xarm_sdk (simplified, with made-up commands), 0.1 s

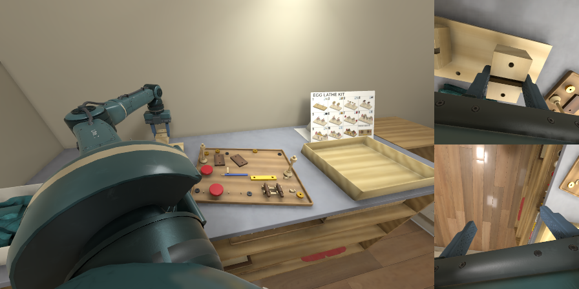R 479 -95 334, 0 0 -100, 0 100 0, 110. L 184 755 123, -2 -1 -100, 93 -37 -2, 52. Base. Head 57 34. Camera 77 74 494, 45 69 -56, 84 -54 0
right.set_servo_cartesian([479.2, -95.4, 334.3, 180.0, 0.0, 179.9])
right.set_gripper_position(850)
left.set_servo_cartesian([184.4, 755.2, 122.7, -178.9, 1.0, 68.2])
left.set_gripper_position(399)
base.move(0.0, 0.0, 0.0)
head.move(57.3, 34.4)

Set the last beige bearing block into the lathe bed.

right.set_servo_cartesian([479.4, -95.4, 334.2, 180.0, 0.0, 179.9])
left.set_servo_cartesian([183.5, 754.2, 118.7, -180.0, 0.0, 68.3])
left.set_gripper_position(323)
base.move(0.1, 0.0, 0.0)
